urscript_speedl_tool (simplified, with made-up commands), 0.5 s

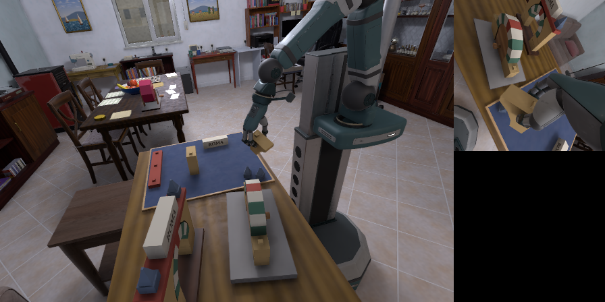R 79 396 693, 20 95 25, -80 30 -51, 34, tips 16 22 124, 21 71 125, 4 71 125. Base. Camera 589, -5 53 85, 100 9 0

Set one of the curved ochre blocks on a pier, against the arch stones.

speedl(in_tool([0.001, 0.001, 0.000, 0.00, 0.00, 0.00]), a=5)
rq_move(204)
set_thumb([-0.003, -0.001, 0.000])
set_index([0.000, 0.000, 0.000])
set_middle([0.000, 0.000, 0.000])
set_base([0.086, 0.000, 0.028])
